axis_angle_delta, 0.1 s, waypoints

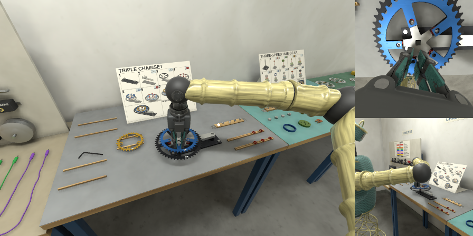R 589 24 933, 0 -1 -100, 8 -100 1, 15. Base. Camera 138 5 1384, 81 5 -59, 6 -100 0

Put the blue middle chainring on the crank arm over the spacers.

position: 0.0 -0.2 -0.4; gripper: 0.0
base: 0.0 0.0 -0.1
